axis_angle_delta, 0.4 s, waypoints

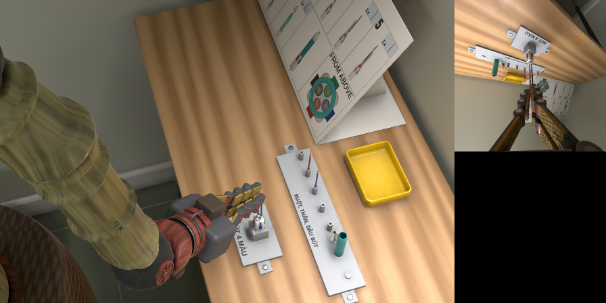R 453 202 171, 52 63 -58, -77 64 0, 1. Base. Camera 453 -320 1127, -4 54 -84, 100 2 -3

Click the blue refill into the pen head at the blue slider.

position: 0.0 0.1 -0.7; rotation: 0.59 0.26 0.76 0.5; gripper: 0.0
base: 0.0 0.0 0.0
